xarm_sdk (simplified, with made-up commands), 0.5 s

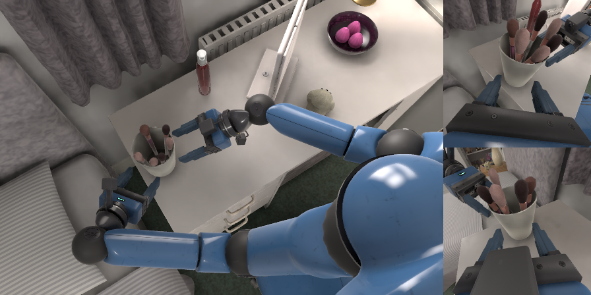R 410 445 84, -8 90 -42, 100 8 0, 64. L 341 555 84, 71 -43 -56, -52 -85 0, 64. Camera 50 411 982, 35 -7 -93, -19 -98 0
right.set_servo_cartesian([410.2, 444.9, 83.7, -179.4, -65.1, 94.2])
right.set_gripper_position(579)
left.set_servo_cartesian([341.3, 555.1, 84.3, -180.0, -56.1, -31.3])
left.set_gripper_position(579)

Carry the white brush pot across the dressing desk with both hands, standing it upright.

right.set_servo_cartesian([410.6, 464.4, 75.8, -179.4, -65.1, 93.7])
left.set_servo_cartesian([370.2, 538.2, 76.3, -180.2, -56.1, -35.3])
